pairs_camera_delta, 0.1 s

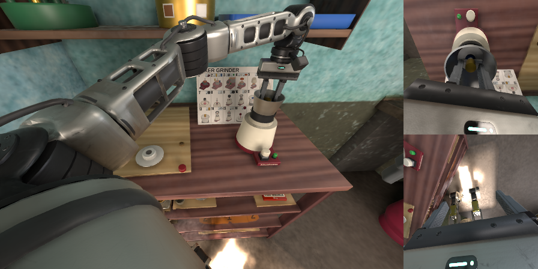R 332 85 172, 0 75 66, 75 44 -50, 110. L 233 -127 474, 0 75 66, -98 -13 15, 33. Head 42 42. Camera 435, 0 -75 -66

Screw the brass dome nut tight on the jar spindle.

R: position x=+0 y=+0 z=+0 rotation rx=+0.0 ry=+0.1 rz=+0.1 | L: position x=+0 y=+0 z=+0 grip=-13 | head pan=-0.1 tilt=+0.0
